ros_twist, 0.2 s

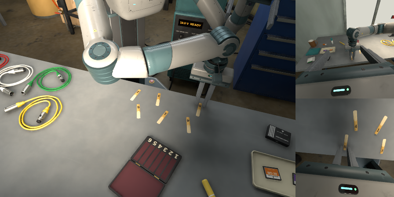R 617 -67 21, -1 -1 -100, -81 -59 1, 19. L 567 125 278, 52 -80 -30, -82 -56 8, 128. Camera 889 -505 565, -55 38 -75, 56 83 1

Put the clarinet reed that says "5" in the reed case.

right_twist: {linear: {x: 0.003, y: -0.002, z: -0.023}, angular: {x: 0.00, y: 0.00, z: 0.00}}
right_gripper: {position: 0.019}
left_twist: {linear: {x: 0.000, y: 0.000, z: 0.000}, angular: {x: 0.00, y: 0.00, z: 0.00}}
left_gripper: {position: 0.128}
